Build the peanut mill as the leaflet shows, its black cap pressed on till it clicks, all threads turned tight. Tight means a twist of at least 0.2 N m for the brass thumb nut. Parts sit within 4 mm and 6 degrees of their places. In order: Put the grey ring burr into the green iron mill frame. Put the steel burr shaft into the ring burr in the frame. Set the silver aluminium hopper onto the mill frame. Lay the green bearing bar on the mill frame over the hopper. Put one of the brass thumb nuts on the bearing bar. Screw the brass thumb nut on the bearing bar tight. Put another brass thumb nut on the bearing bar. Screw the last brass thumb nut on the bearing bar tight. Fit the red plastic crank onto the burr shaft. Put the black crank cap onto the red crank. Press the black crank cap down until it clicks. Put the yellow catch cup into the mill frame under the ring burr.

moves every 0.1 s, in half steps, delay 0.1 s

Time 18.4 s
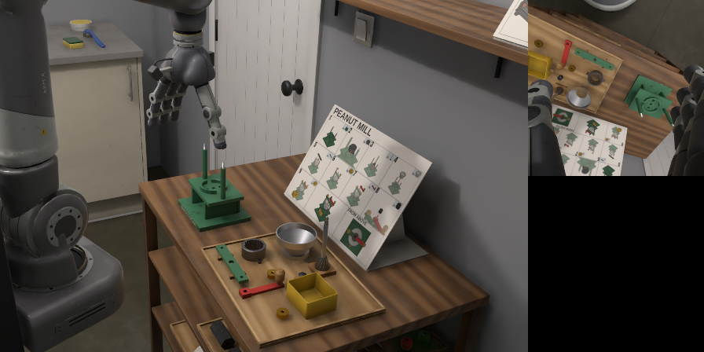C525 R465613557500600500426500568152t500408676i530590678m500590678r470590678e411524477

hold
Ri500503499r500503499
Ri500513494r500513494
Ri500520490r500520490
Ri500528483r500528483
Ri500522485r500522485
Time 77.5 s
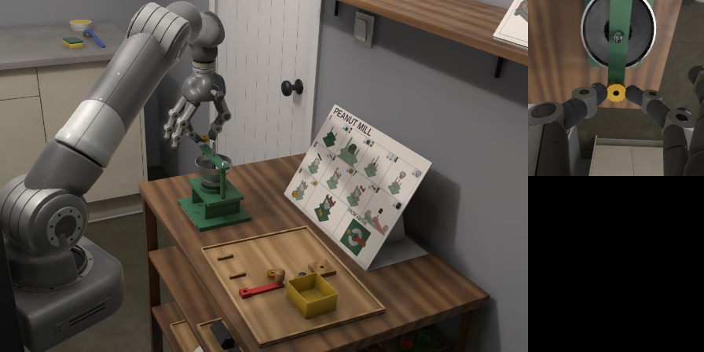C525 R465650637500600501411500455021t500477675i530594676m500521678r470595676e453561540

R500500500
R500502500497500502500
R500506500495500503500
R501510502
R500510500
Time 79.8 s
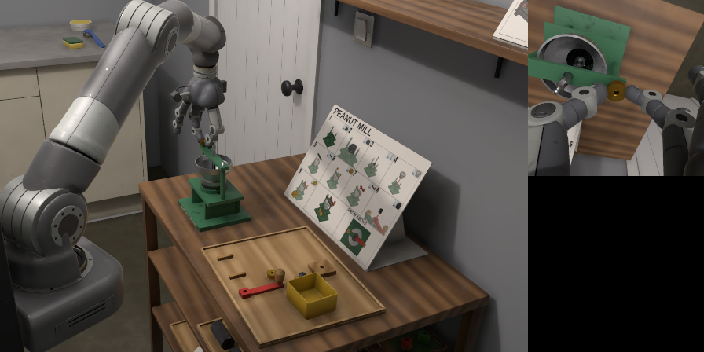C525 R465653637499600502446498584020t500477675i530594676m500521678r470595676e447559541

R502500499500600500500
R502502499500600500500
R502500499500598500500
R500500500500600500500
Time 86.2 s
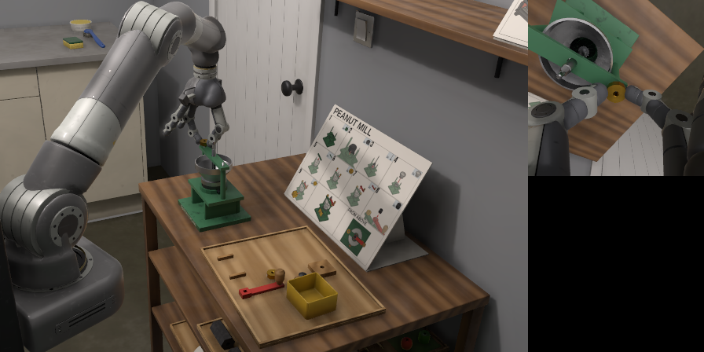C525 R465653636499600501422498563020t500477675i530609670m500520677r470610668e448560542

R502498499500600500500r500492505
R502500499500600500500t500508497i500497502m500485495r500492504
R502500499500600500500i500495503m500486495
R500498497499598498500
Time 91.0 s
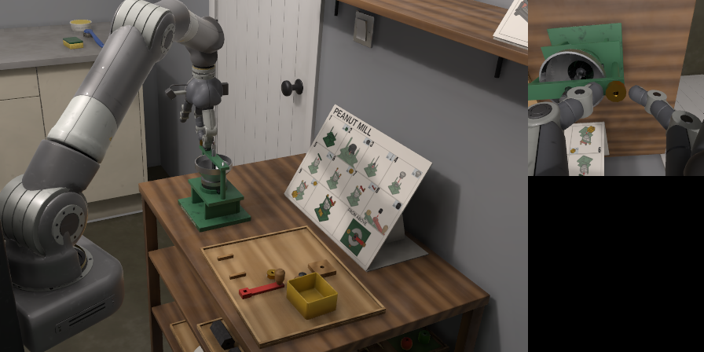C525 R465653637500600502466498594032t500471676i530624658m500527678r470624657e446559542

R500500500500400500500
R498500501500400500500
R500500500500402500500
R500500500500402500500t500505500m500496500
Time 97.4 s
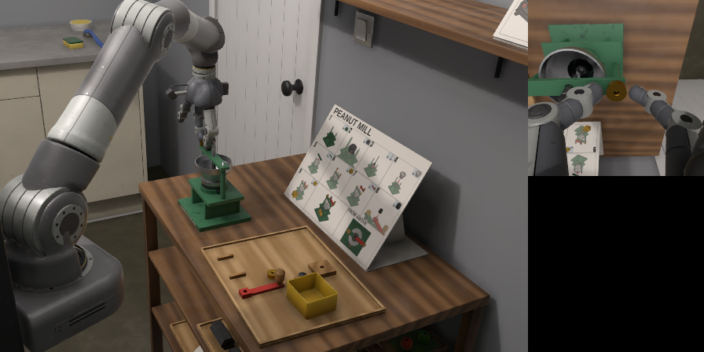C525 R465653636499600502452498588032t500471676i530624657m500527678r470625657e445558542

R500500500500400500500
R500500500500400500500
R500500500500402500500e523514498
R501500502500402500500t500504500m500495500
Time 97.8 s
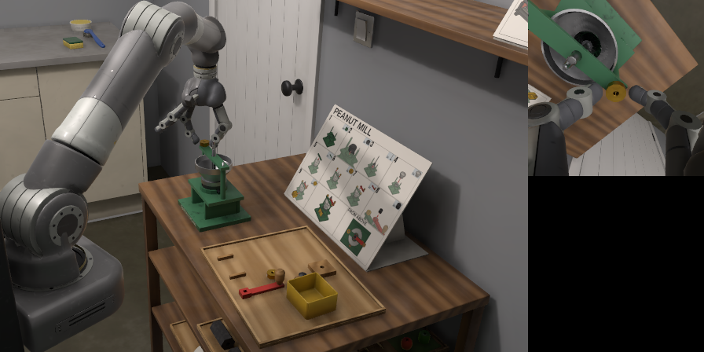C525 R465653636498600501405498530032t500471676i530624657m500527678r470625657e450560541

R503500500500402500500
R500500500500406500500t500504500m500495500
R499500498499438498500t500501500m500499500
R500500500499480498500t500503499i500499501m500492497r500499501
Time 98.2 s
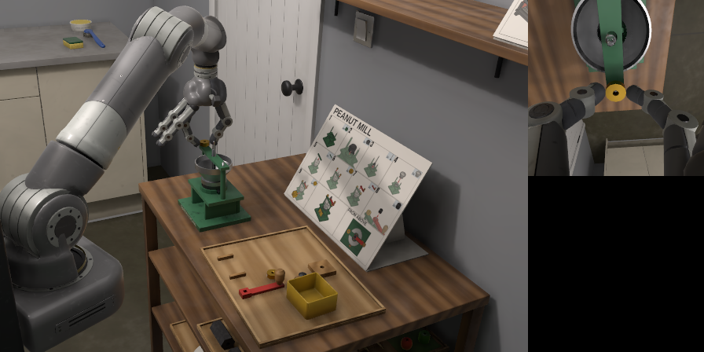C525 R465653636498600499408498461025t500474676i530624657m500523678r470625657e454563541

R498500501500532500500t500510496i500496504m500482493r500495504
R500500500500578500500t500513495i500492507m500478491r500491507
R500498500500598500500t500514495i500491507m500478491r500492506
R500498500500600500500t500515495i500492506m500476490r500492506
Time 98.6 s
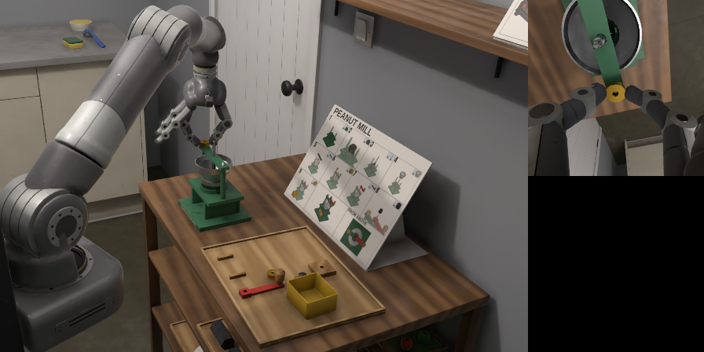C525 R465653636498600500401498484021t500476675i530621660m500521677r470620661e453563541

R503498500500598500500i500492506r500492506
R503498500500600500500t500515495i500492505m500476490r500492505
R502498499500600500500t500514495i500492505r500492505
R502498499502598499500i500494504m500477491r500492505
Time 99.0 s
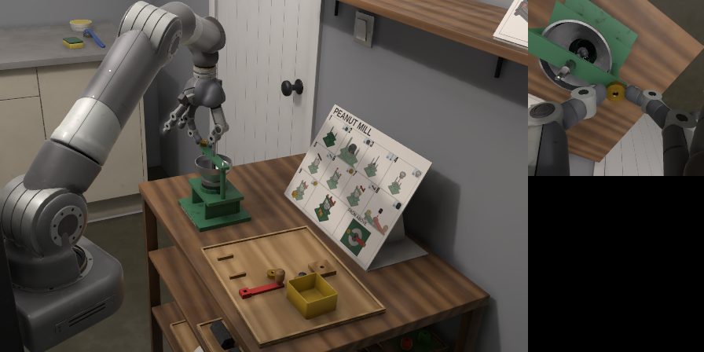C525 R465653636498600501424498565021t500476675i530609669m500521677r470609669e449561542

R502498499502598499500t500513495i500493504r500492505
R502498499500600500500m500478491r500492505
R502500499500600500500e486496505
R502498499500600500500t500512496i500497501m500479492r500497501
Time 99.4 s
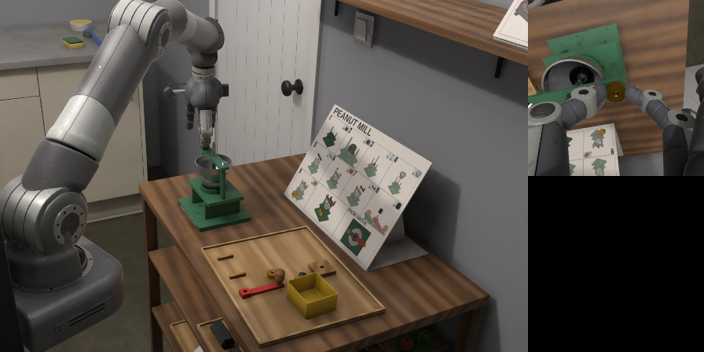C525 R464653637500600502490498599021t500477675i530601674m500521678r470600675e444558542

R503498498500600500500i500497501r500499500
R502500499500600500500i500497501
R502498499500602500500i500496502r500498501
R500498497500604500500
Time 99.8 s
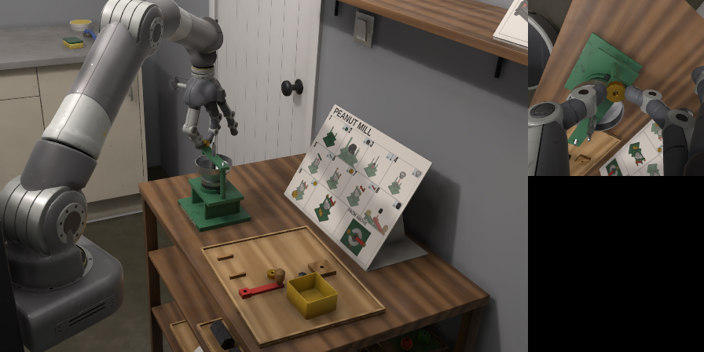C525 R465653637501600502554498584021t500476675i530598675m500521678r470598675e440558544

R500500497500604500500
R500498497500602500500t500511496m500481492r500498500
R500498497500604500500
R500500497500604500500m500481493r500499500
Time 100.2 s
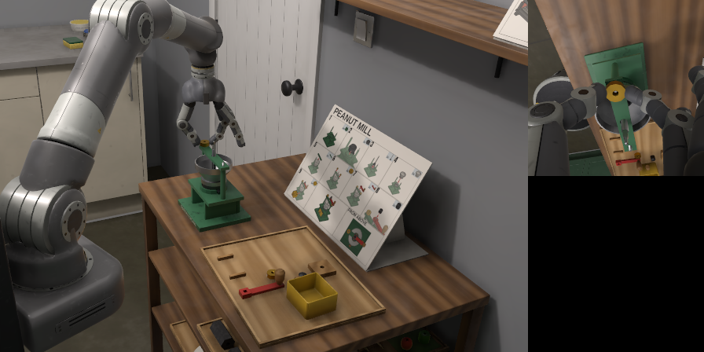C525 R465653637502600501599498510021t500476675i530595676m500521678r470595676e434558546

R500498497500604500500
R500498497498604501500t500512496
R499500498498606501500
R499500498499608498500
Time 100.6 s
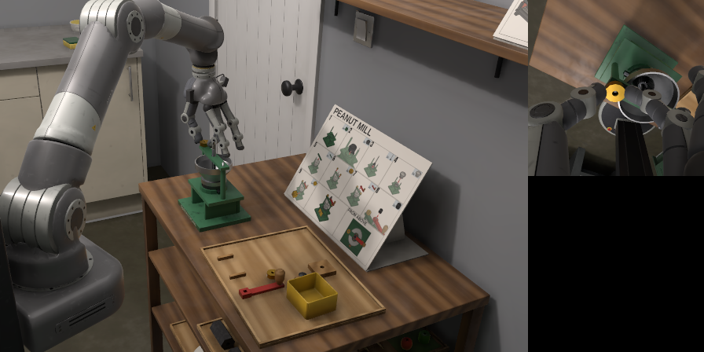C525 R465653637501600499576499435021t500476675i530595676m500520678r470594676e429559548

R499498498499610498500
R499498498500610500500t500507498m500489496
R499498498500608500500t500501500m500498500
R499498498500592500500t500499500m500501500
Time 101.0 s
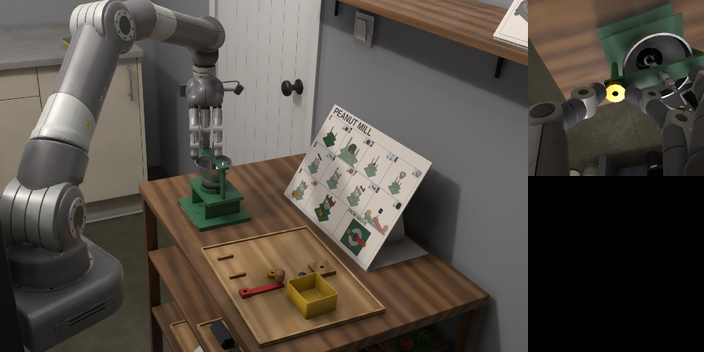C525 R465653636500600498502498400022t500476675i530595676m500520678r470594676e424561551

R500500500500552500500t500498500m500502500
R500500500t500497499m500503499
R500500500500502500500t500497500
R500500500t500498500
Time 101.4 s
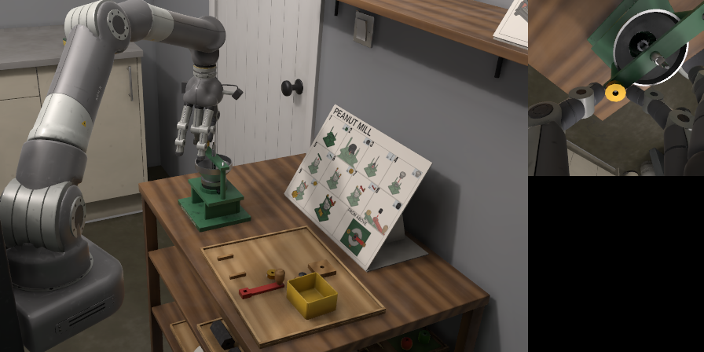C525 R465653636499600499469498405026t500474675i530595676m500523678r470594676e421562552

Ri500513493m500503500r500514493
Ri500517491r500520489
R500500500500482500500i500517490r500522486
R500498500500438500500i500515490r500516489
R502498499500404500500t500499501i500511491r500511491
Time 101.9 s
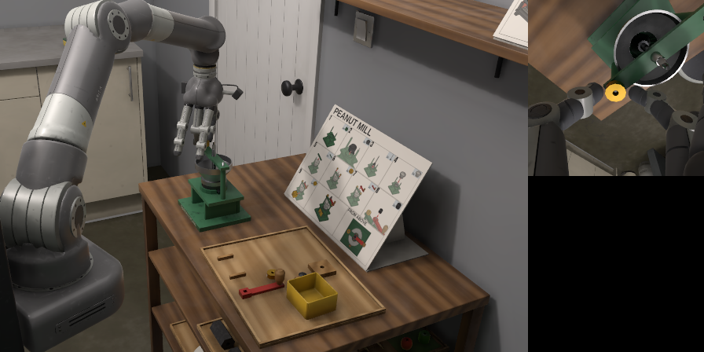C525 R465653637499600498474498403031t500472675i530610668m500526678r470612667e422562552

R502500499500392500500i500510492r500507494
R500500500500392500500i500507494
R500500500500392500500
R499500498500392500500r500501499e528490485
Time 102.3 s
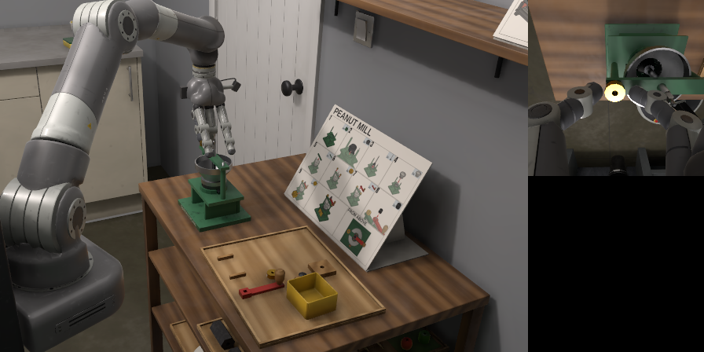C525 R465653637501600498550498413032t500471676i530624658m500527678r470623658e426560550

R499498498500394500500
R502498499500396500500
R500500500501396502500r500501500
R500500500501396502500
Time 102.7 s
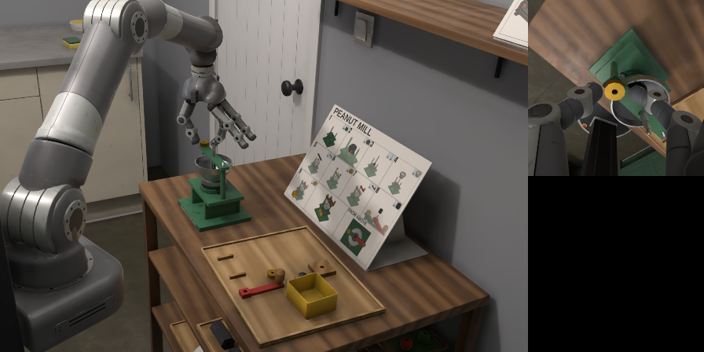C525 R465653636502600499597498478032t500471676i530624658m500527678r470624657e432558547

R502500499500398500500
R499500498500398500500
R499500498500396500500
R502500499500398500500
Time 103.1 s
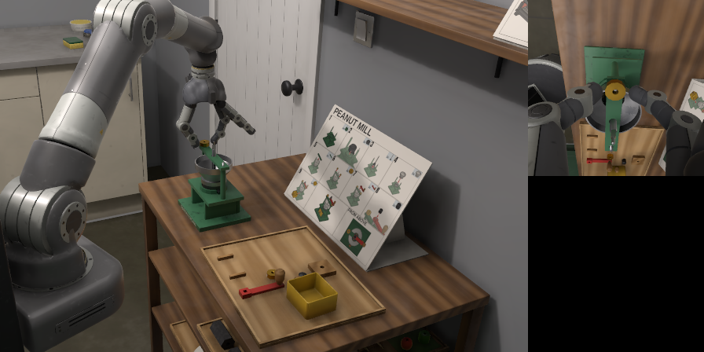C525 R465653636502600501584498555032t500471676i530624658m500527678r470625657e437557544

R500500500500400500500
R500500500500400500500
R500500500500400500500
R502500499500402500500
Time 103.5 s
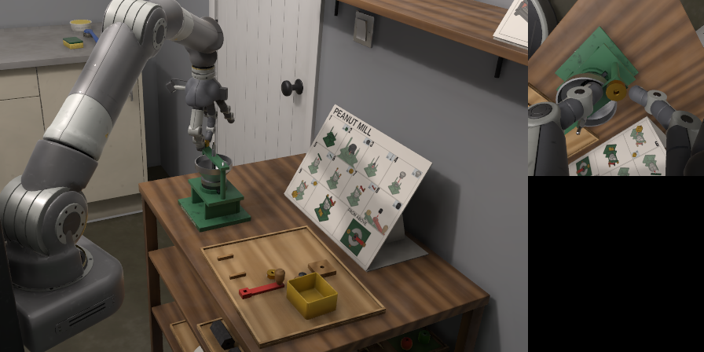C525 R465653636501600502520498598032t500471676i530624658m500527678r470625657e442558542

R500500500500402500500
R500500500498402501500
R502500499498402501500
R500500500500402500500
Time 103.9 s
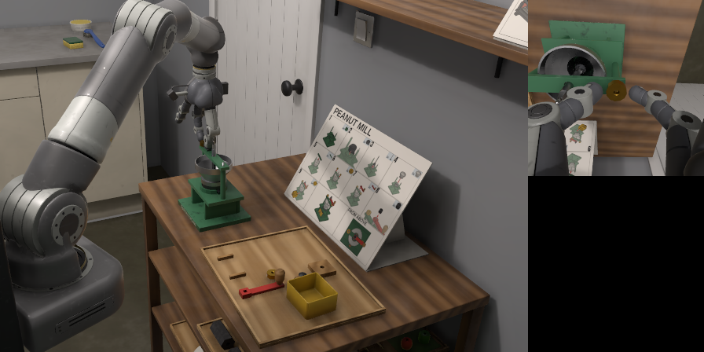C525 R465653636499600502447498585032t500471676i530624658m500527678r470625657e447559542

R500498500502402499500
R500500500500400500500
R500500500500400500500t500504500m500498501
R501500502500402500500t500506500m500496501
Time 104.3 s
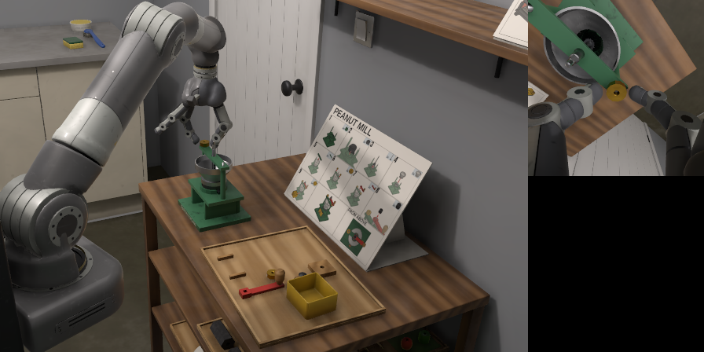C525 R465653636498600501403498524032t500471676i530624658m500527678r470625657e451561541

R500500500500404500500m500496500
R500500500500430500500t500502499
R500500500500470500500t500507498i500499501m500490497r500498502
R500500500500522500500t500511496i500495504m500484494r500493506
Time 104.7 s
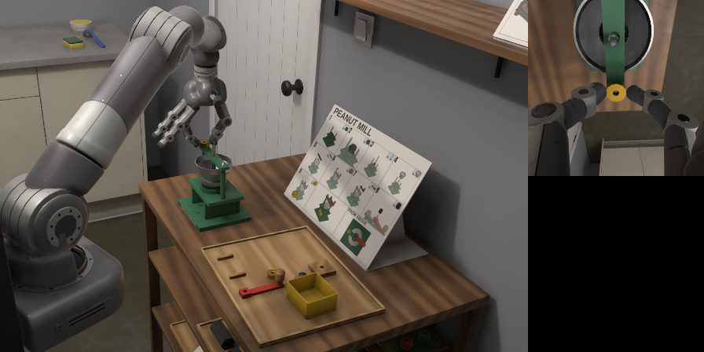C525 R465653636498600500407498462024t500476676i530624658m500523678r470625657e454563541

R500500500500570500500t500512496i500491508m500481493r500492507
R500500500500594500500m500483494r500492507e490494500
R500498500500600500500t500510497i500492506m500484495r500492506
R500498500500600500500t500509497i500492506m500486495r500492506
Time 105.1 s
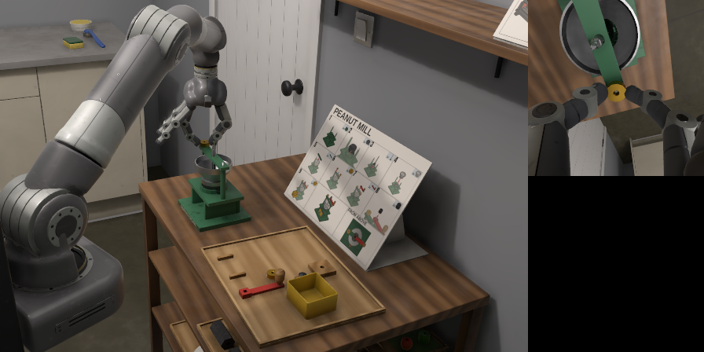C525 R465653636498600500400498499020t500478675i530616664m500521677r470618663e452562541

R500498500500600500500t500508497i500492505m500487495r500493505
R500500500500600500500t500507498i500494504m500488496r500493504
R502500499500598500500i500497502m500489496r500496502
R502498499500600500500t500506498i500496502r500496502
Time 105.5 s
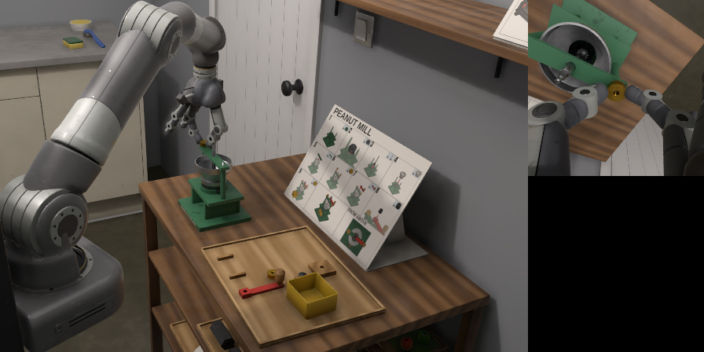C525 R465653636499600501427498569020t500478675i530607671m500521678r470608670e448560541

R502500499500600500500i500497502m500490497r500494503
R502500499500598500500r500493504
R502498499500598500500i500497501r500494503
R502500499500600500500i500499500m500490497r500495502
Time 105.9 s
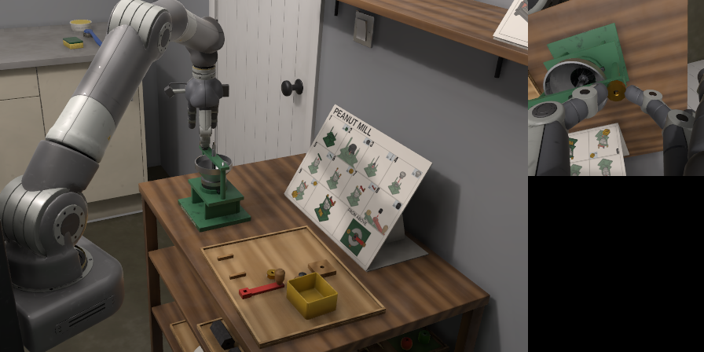C525 R465653636500600502495498600021t500478676i530604672m500521678r470602673e443558542

R502500499500600500500i500499500m500491497
R500500500500602500500t500505498i500497501r500496501
R500500500500604500500i500496502e483498507
R502498499500604500500i500495502m500492497
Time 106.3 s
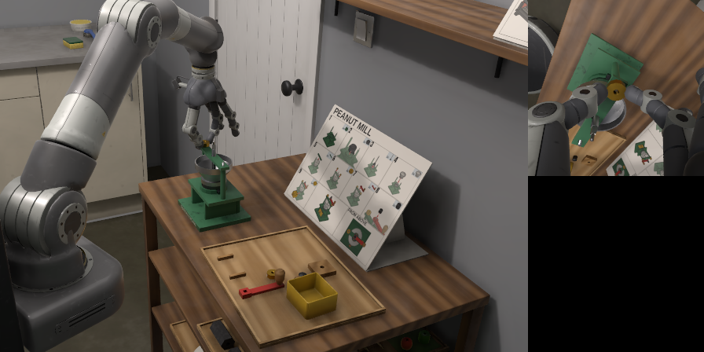C525 R465653636501600501567498575020t500477676i530602673m500521678r470596675e438558544

R502500499500604500500t500506498i500495502m500491497
R500500500500604500500
R500498500500604500500t500509498m500490497
R500500500500602500500t500509497
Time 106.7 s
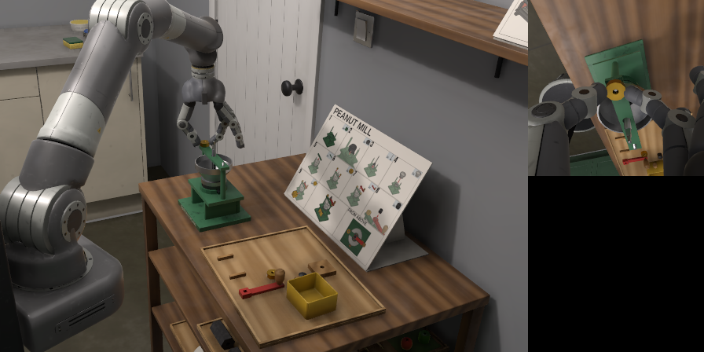C525 R465653636501600500600499504020t500477676i530596676m500520677r470594676e434558546

R500500500499604498500
R502500499499606498500t500507498m500491497
R503500500500608500500m500492497
R503500500500608500500t500506498m500493498
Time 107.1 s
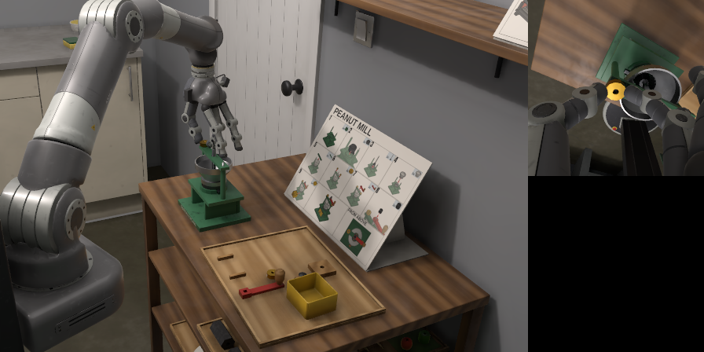C525 R465653636501600499579498438020t500477676i530595676m500520678r470594676e428559549

R502500499499610498500t500504499m500495499
R502500499499610498500t500501500m500499500
R502500499500598500500t500499500m500501500
R502500499500560500500t500498500m500502500
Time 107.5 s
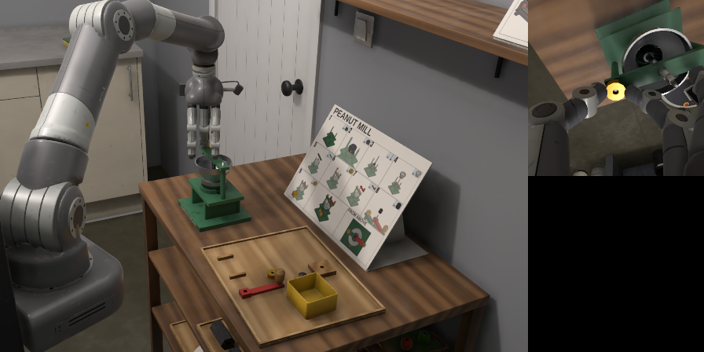C525 R465653637500600498496498400021t500476676i530595676m500521678r470594676e423561551

R500502500500522500500t500497499m500502499
Rt500496499m500503499
R499500498i500502499m500503500r500502499
Rt500498500i500508496r500509496
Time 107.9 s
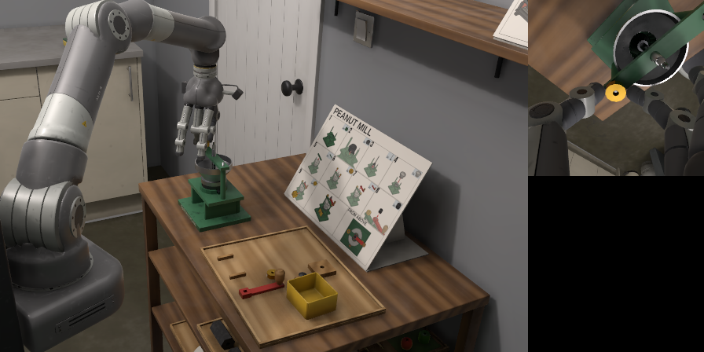C525 R465653637499600498469498405027t500473676i530595676m500524677r470594676e422562552

R500498500i500518490r500516492
R500498500500490500500i500520488m500501500r500521488
R500500500500450500500i500518488r500519488
R500500500500410500500i500513490m500501500r500514490
